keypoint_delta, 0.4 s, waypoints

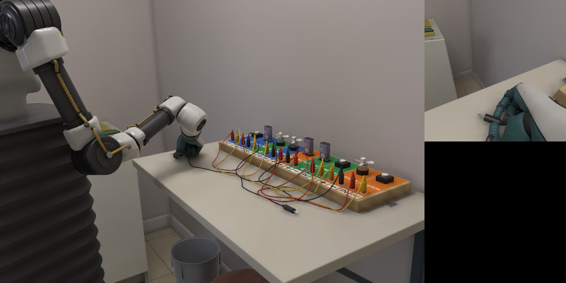R -136 405 1234, -46 87 17, 34 0 94, 1, tips 18 34 106, 19 57 107, 6 44 72, -10 40 64, -21 39 58. Base. Camera 1261, -1 28 96, 100 5 0

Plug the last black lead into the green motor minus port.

R494467503526512491524513482t500503499i500498499m500500496r500500497l500500497 B500500500
